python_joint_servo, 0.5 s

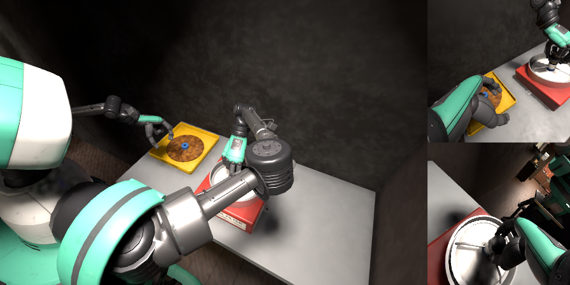R joints 98 34 -111 73 117 -107 -151, 454 -226 159, 1 -1 -100, -99 -14 0, 38, tips 15 21 124, 24 73 125, 6 74 125, -10 40 62, -21 40 56. L joints 54 63 -58 129 61 -57 58, 418 82 206, -11 -40 -91, -97 25 0, 51, tips 15 -14 125, 23 -80 126, 7 -80 125, -10 -40 66, -21 -39 60. Torso joints 324. Base. Camera -40 -416 804, 63 37 -69, 49 -87 -2
right.servo_j([1.717, 0.596, -1.938, 1.277, 2.041, -1.864, -2.634])
right.gripper.move(0.038)
right.move_thumb(0.015, 0.021, 0.124)
right.move_index(0.024, 0.073, 0.125)
right.move_middle(0.006, 0.074, 0.125)
right.move_ring(-0.010, 0.040, 0.062)
right.move_little(-0.021, 0.040, 0.056)
left.servo_j([0.948, 1.096, -1.015, 2.259, 1.059, -0.988, 1.011])
left.gripper.move(0.051)
left.move_thumb(0.015, -0.014, 0.125)
left.move_index(0.023, -0.080, 0.126)
left.move_middle(0.007, -0.080, 0.125)
left.move_ring(-0.010, -0.040, 0.066)
left.move_little(-0.021, -0.039, 0.060)
torso.move(0.324)
base.move(0.000, 0.000, 0.000)

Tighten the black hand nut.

right.servo_j([1.731, 0.921, -1.930, 1.458, 2.322, -1.374, -1.744])
right.gripper.move(0.023)
right.move_thumb(0.018, 0.057, 0.111)
right.move_index(0.022, 0.054, 0.120)
right.move_middle(0.006, 0.055, 0.119)
right.move_ring(-0.010, 0.040, 0.058)
right.move_little(-0.021, 0.040, 0.053)
left.servo_j([0.948, 1.096, -1.016, 2.257, 1.060, -0.988, 1.010])
